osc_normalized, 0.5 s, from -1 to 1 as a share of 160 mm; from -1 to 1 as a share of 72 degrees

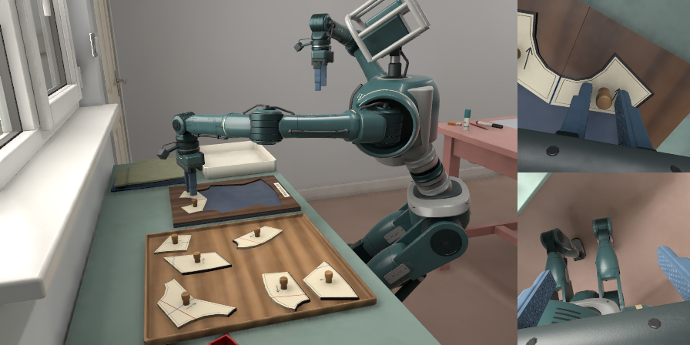R 281 -178 294, 0 0 -100, 0 -100 0, 110. L 610 252 32, 1 0 -100, 69 -72 0, 26. Base. Camera 20 1418 495, 29 -91 -31, -96 -29 -5

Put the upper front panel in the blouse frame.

[0.000, 0.000, 0.000, 0.000, 0.000, 0.000, -1.00, -0.022, 0.055, 0.189, -0.001, -0.001, 0.004, 0.22, 0.000, 0.000, 0.000]
